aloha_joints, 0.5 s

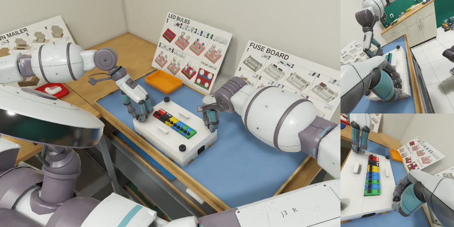R joints 148 57 -111 120 81 -48 31, 700 -141 94, 0 0 -100, 79 61 0, 15, tips 23 39 153, 33 75 154, 8 74 153. L joints 136 59 -97 115 117 -59 -41, 634 141 95, 2 0 -100, 0 100 0, 15, tips 21 -40 153, 33 -75 155, 9 -74 154. Torso joints 274. Camera -44 -398 824, 66 38 -65, 46 -89 -6
[2.375, 1.026, -1.694, 2.009, 2.050, -1.025, -0.717, 0.12, 0.021, -0.040, 0.153, 0.033, -0.075, 0.155, 0.009, -0.074, 0.154, 2.581, 0.990, -1.940, 2.094, 1.406, -0.843, 0.543, 0.13, 0.023, 0.039, 0.153, 0.033, 0.075, 0.154, 0.008, 0.074, 0.153, 0.274]

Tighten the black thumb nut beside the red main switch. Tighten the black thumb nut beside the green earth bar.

[2.289, 0.802, -1.607, 1.763, 2.269, -1.573, -1.561, 0.00, 0.021, -0.055, 0.148, 0.032, -0.066, 0.151, 0.009, -0.069, 0.151, 2.581, 0.852, -1.926, 2.184, 1.072, -1.332, 1.578, 0.00, 0.022, 0.054, 0.148, 0.032, 0.070, 0.152, 0.008, 0.069, 0.151, 0.275]
